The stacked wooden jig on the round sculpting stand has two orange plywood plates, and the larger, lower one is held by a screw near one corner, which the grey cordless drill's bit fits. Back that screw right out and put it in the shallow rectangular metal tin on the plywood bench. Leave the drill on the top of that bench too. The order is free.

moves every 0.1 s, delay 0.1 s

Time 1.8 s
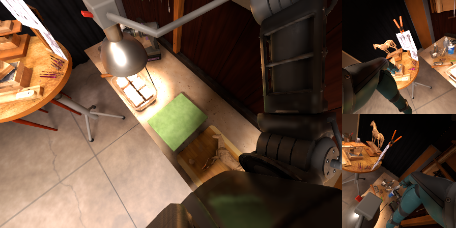C569 R465520351500600499435501576096t515488623i521606624m504606625r487607622e552525320 L385525283500600500565500424096t515512623i521394624m504394625r487393622e402531191

hold
R500499500 L500499500
R500496500e500496500 L500496500e500496500
R500492500e500492500 L500492500e500492500
R500488500e500488500 L500489500e500488499
R500486500e500485500 L500486500e500485500
R500482500e500482500 L500482500e500482500
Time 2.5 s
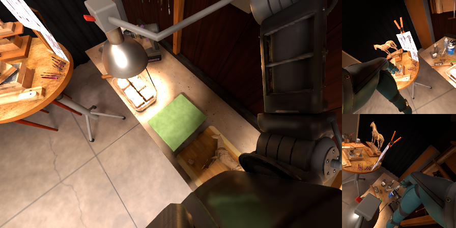C569 R465520351500600499435501576096t515488623i521606624m504606625r487607622e552525320 L385525283500600500565500424096t515512623i521394624m504394625r487393622e402531191

R500478500e499479500 L500478500e500480501
R500475500e498477499 L500475500e501477502
R500474500e498476498 L500474500e502476502
R500477500e499478499 L500477500e501478501
R500480500e500479500 L500479500e500479500
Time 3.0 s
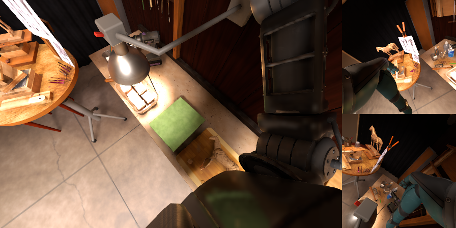C569 R465519351500600499435501576096t515488623i521606624m504606625r487607622e552524320 L385524283500600500565500424096t515512623i521394624m504394625r487393622e403530192

R500481500e500480501 L500480500e500480500
R500479500e500479500 L500479500e500479500
R500479500e500479500 L500479500e500479500
R500480500e500479500 L500480500e500479500
R500481500e500480501 L500481500e500480500
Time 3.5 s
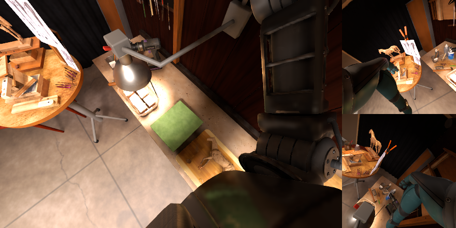C569 R465518351500600499435501576096t515488623i521606624m504606625r487607622e552524320 L385524283500600500565500424096t515512623i521394624m504394625r487393622e403530192

R500479500e500479500 L500479500e500480500
R500479500e500479500 L500479500e500479500
R500480500e500480500 L500480500e500479500
R500481500e500481500 L500481500e500480500
R500480500e500480500 L500480500e500480500
